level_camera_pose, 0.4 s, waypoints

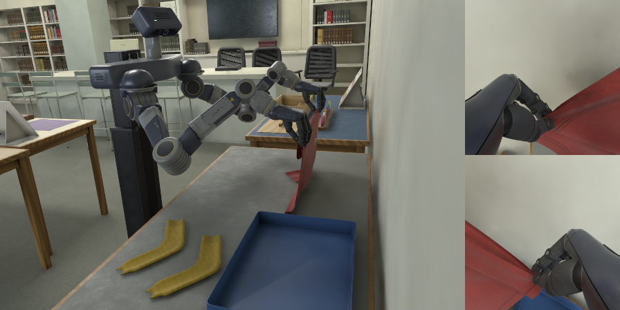R 203 337 1088, 32 94 -11, 89 -34 -31, 0, tips 14 37 125, 22 50 126, 4 52 126, -12 47 122, -27 49 110. L 339 329 1489, 32 94 -11, -89 33 31, 1, tips 16 -36 125, 22 -52 126, 6 -51 126, -13 -48 122, -28 -49 109. Base. Camera 599, -2 32 95, 100 5 0
R551584522532594489589466469000t500500500i500500500m500500500r500500500l500500500 L585582622532594489411533531001t500500500i500500500m500500500r500500500l500500500 B500500500

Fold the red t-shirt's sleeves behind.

R558586519529595489590469469000t505535482i496480490m501489494 L592585620530595490410531531000t503463482i497522490m499511494r500501500
